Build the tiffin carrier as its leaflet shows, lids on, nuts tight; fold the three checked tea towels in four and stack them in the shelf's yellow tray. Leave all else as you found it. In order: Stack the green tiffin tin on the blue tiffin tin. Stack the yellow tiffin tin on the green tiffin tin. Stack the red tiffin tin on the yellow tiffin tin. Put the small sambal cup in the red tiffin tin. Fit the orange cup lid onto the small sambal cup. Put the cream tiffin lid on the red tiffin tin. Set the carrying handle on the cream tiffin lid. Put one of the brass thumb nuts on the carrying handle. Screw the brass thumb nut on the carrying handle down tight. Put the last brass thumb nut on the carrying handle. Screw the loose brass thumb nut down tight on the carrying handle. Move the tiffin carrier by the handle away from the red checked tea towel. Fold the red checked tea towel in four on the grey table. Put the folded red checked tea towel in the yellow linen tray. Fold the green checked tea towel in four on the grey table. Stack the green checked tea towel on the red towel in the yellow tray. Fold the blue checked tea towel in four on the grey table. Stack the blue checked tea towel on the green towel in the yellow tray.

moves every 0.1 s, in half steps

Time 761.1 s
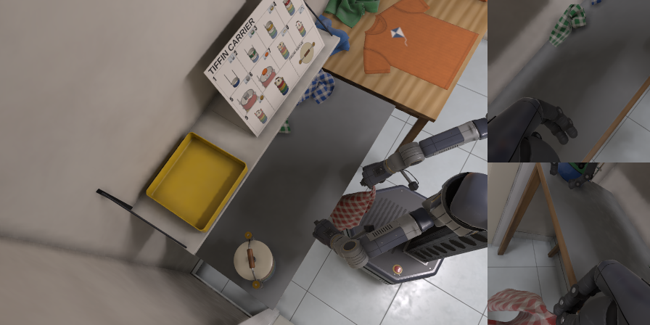C569 R577862353500600500404500472000t515540625i525548625m507552626r490543556l478542551e674790383 L529849306500600500561500421033t515477624i524429625m506429625r490460566l478461560e612789312

L440508568500512500500
L438508569501512501500
L440508571501512501500
L440508571501512501500
L438508569501510501500
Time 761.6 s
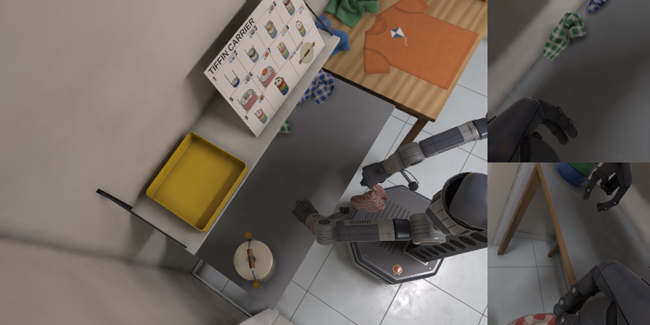C569 R577862353500600500404500472000t515540625i525548625m507552626r490543556l478542551e674790383 L512852325501600500552499414033t515477624i524429625m506429625r490460566l478461560e600793297

L440508568501510501500
L443512565501512501500
L449518560501510501500e411486464
L464530541501506501500
L482540519
